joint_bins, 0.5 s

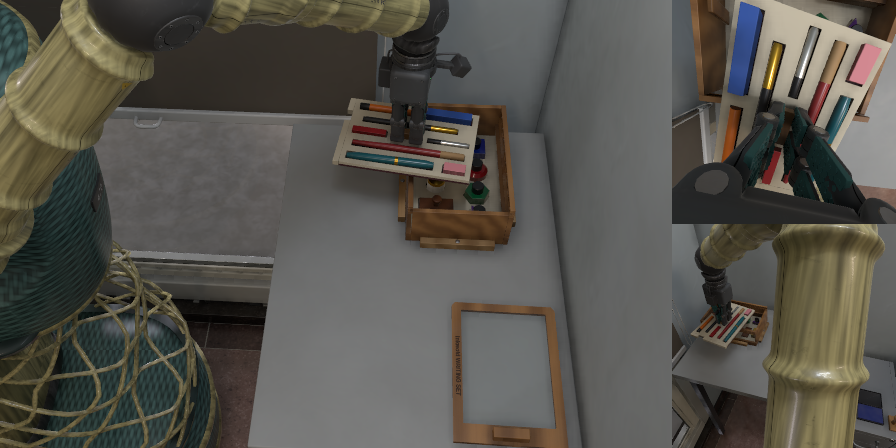R joints 142 -1 39 98 -27 -54 62, 684 114 137, 0 0 -100, -20 -98 0, 11. Torso joints 481. Camera 592 -820 1074, -2 62 -78, 100 1 -1

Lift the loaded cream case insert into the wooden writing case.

131 113 108 114 156 130 197 1 129
